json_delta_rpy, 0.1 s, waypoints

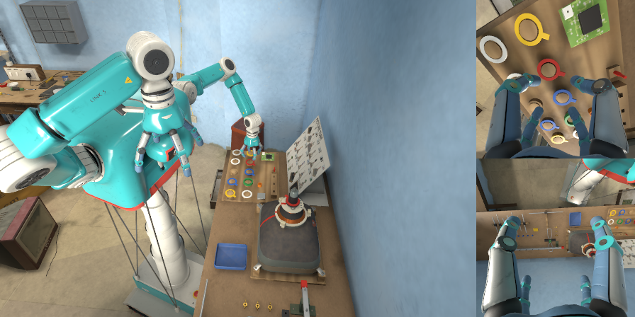R 364 -245 1418, 0 0 -100, 48 88 1, 126, tips 0 -73 123, 72 0 123, 0 72 123, -72 0 123. L 245 525 820, -1 0 -100, 76 65 -1, 63, tips 0 38 123, 38 0 123, 0 -38 123, -38 0 123. Base. Camera 706 -630 1806, -33 70 -63, 91 42 -1

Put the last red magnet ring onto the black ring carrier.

{"right": {"position": {"x": 0.8, "y": 0.7, "z": -0.6}, "rotation": {"roll": -0.1, "pitch": -0.2, "yaw": 0.7}}, "left": {"position": {"x": -16.9, "y": 20.0, "z": -41.3}, "rotation": {"roll": -0.1, "pitch": 0.0, "yaw": -5.4}, "thumb": {"thumb_x": 0.0, "thumb_y": -0.1, "thumb_z": 0.0}, "index": {"index_x": -0.2, "index_y": 0.0, "index_z": 0.0}, "middle": {"middle_x": 0.0, "middle_y": -0.3, "middle_z": 0.0}, "ring": {"ring_x": 0.1, "ring_y": 0.0, "ring_z": 0.0}}, "base": {"forward": 0.5, "left": 0.0, "turn_left": 0.0}}
